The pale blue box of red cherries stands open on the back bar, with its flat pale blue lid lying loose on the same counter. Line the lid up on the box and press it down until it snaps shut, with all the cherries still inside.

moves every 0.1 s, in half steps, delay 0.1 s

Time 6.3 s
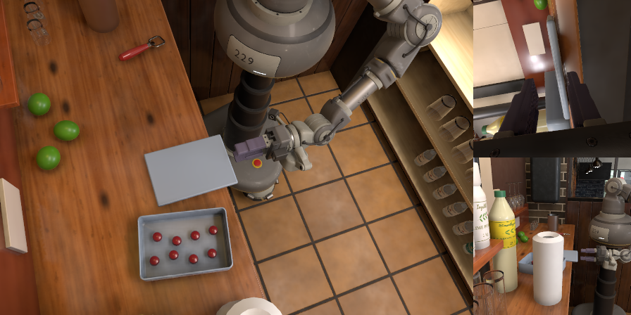C566 R523705339406502467502600501036e626654408

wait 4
R500500500
hold
hold
R492500497
R483500493
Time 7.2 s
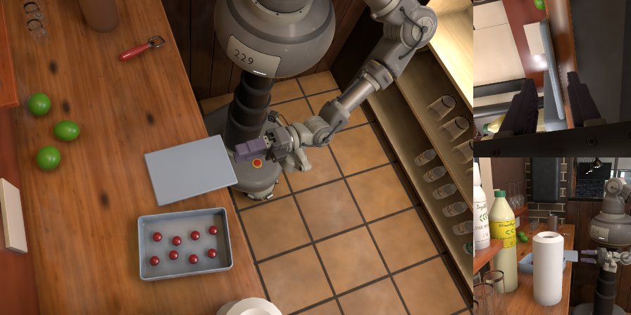C566 R523706340406500467500600500036e625656409

R469500486e489510477
R460500482e484508463
R458498482e484504459
R464500486e487502464
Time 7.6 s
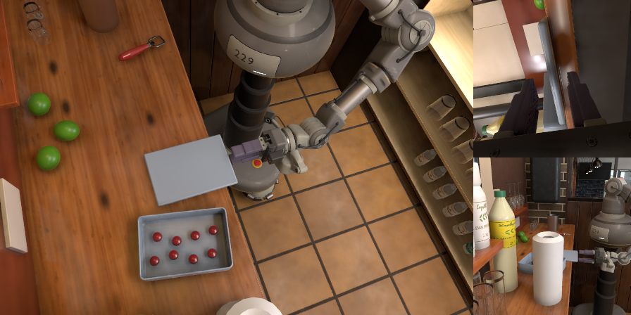C566 R520707338406500467500600500036e624657406

R478498491e492500475
R489500496
hold
R500500500500500500464
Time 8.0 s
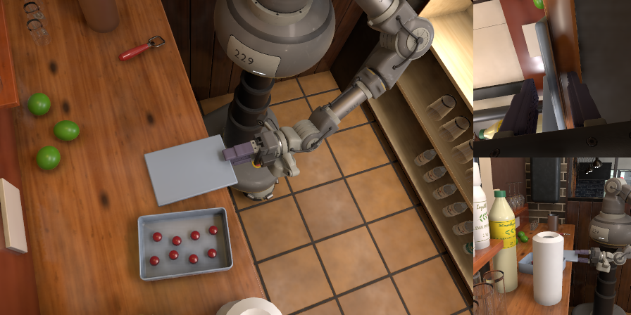C566 R515706336406500467500600500036e622657401

hold
hold
hold
hold
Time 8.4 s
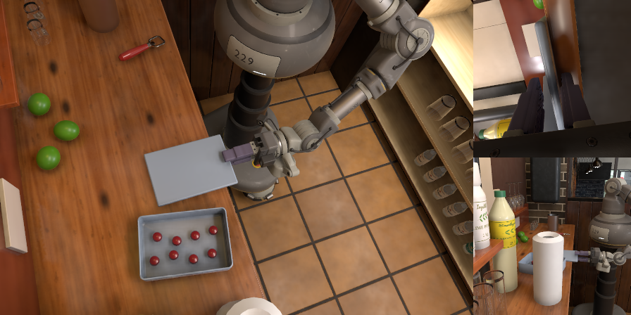C566 R515707336406500467500600500013e622657401

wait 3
R500488500
R499474498
R500446491
R501422479
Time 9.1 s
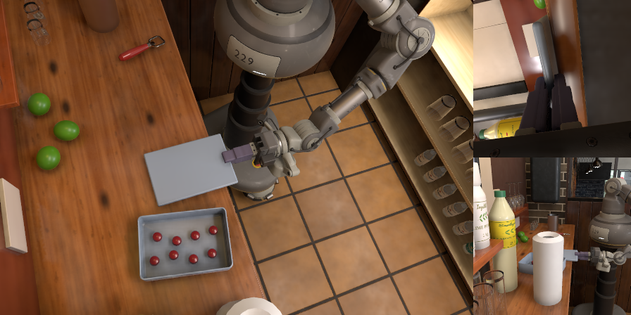C566 R515705336406501467501600500008e623657401

R503408461501504502500
R504408440500508500500
R507430412500512500500
R508454387500516500500
